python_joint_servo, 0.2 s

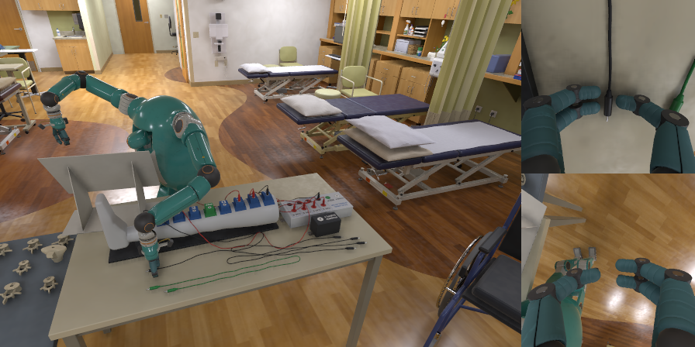R joints 115 97 -98 120 -71 83 -48, 370 -342 258, -1 2 -100, 0 -100 -2, 19, tips 0 -18 130, 12 17 131, -12 18 130. L joints 39 70 -36 75 -105 79 69, 454 504 -1, 0 1 -100, 51 86 0, 18, tips 0 18 129, 12 -17 130, -12 -17 130. Torso joints 475. Base. Camera 865 1336 912, -69 -54 -49, -63 78 2
right.servo_j([1.999, 1.701, -1.714, 2.092, -1.243, 1.441, -0.839])
right.gripper.move(0.019)
right.move_thumb(0.000, -0.018, 0.130)
right.move_index(0.012, 0.017, 0.131)
right.move_middle(-0.012, 0.018, 0.130)
left.servo_j([0.688, 1.214, -0.635, 1.316, -1.824, 1.376, 1.196])
left.gripper.move(0.018)
left.move_thumb(0.000, 0.018, 0.129)
left.move_index(0.012, -0.017, 0.130)
left.move_middle(-0.012, -0.017, 0.130)
torso.move(0.475)
base.move(0.000, 0.000, 0.000)

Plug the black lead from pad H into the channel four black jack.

right.servo_j([2.002, 1.700, -1.712, 2.092, -1.242, 1.444, -0.837])
right.move_thumb(0.000, -0.019, 0.130)
left.servo_j([0.687, 1.211, -0.637, 1.310, -1.825, 1.374, 1.193])
left.gripper.move(0.011)
left.move_thumb(0.000, 0.014, 0.130)
left.move_index(0.012, -0.013, 0.131)
left.move_middle(-0.012, -0.013, 0.131)
